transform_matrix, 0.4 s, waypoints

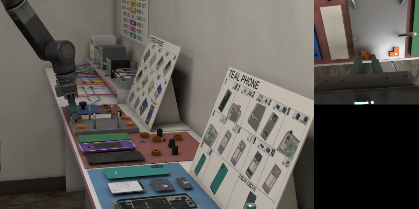R 421 77 44, 18 0 -98, -1 -100 0, 25. Base. Camera 206 -1673 498, 27 93 -23, 96 -28 1
matrix: 0.984 -0.013 0.178 0.421 -0.013 -1.000 0.000 0.077 0.178 -0.002 -0.984 0.044; gripper: 0.025
base: 0.000 0.000 0.000

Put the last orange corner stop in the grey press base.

matrix: 0.985 -0.012 0.173 0.421 -0.011 -1.000 -0.008 0.077 0.173 0.006 -0.985 0.035; gripper: 0.000
